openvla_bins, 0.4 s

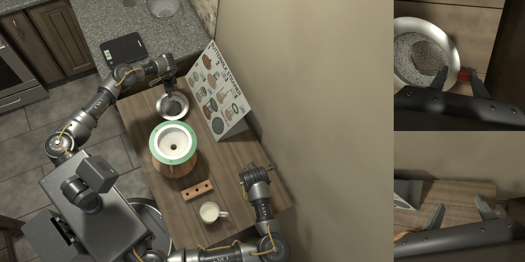R 275 181 1404, 37 1 93, 66 70 -27, 69. L -151 -215 1764, -3 39 92, -26 -89 37, 51. Base. Camera 1592, 3 -39 -92

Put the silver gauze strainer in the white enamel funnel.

128 128 128 128 128 128 161 129 118 104 129 130 131 96 128 128 128
